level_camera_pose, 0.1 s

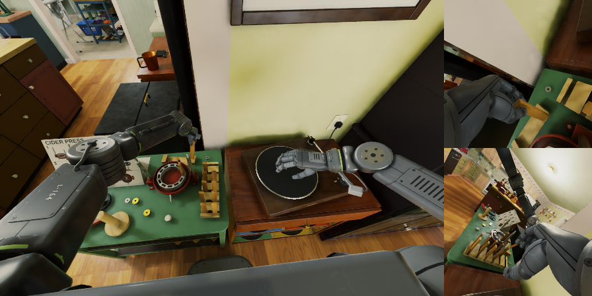R 205 447 253, -38 92 10, -89 -39 25, 49, tips 12 8 104, 17 69 105, 3 70 105, -11 70 102, -23 72 92. L -147 604 510, -14 98 -15, -29 -19 -94, 5, tips 13 -29 104, 20 -47 106, 6 -47 106, -8 -34 49, -18 -34 44. Base. Head -6 52. Camera 788, 0 79 62, 100 0 0
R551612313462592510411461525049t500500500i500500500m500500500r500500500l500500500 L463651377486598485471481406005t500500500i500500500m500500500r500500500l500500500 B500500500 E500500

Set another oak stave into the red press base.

R551612313462592510411461525048 L449649370478596482464474410000t501487496i498507498m499507497r500500499l500499499
